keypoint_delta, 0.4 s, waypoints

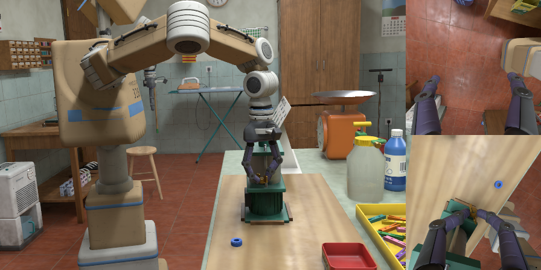R 135 309 992, -1 100 0, -96 -1 -29, 11, tips 0 -14 146, 0 13 146. L -270 239 2062, 0 100 0, 15 0 -99, 126, tips 0 75 146, 0 -74 147. Base. Camera 470, -1 19 98, 100 5 0

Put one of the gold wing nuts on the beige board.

R495595485491501497511501505t500507497i500489496 L500499499 B500500500
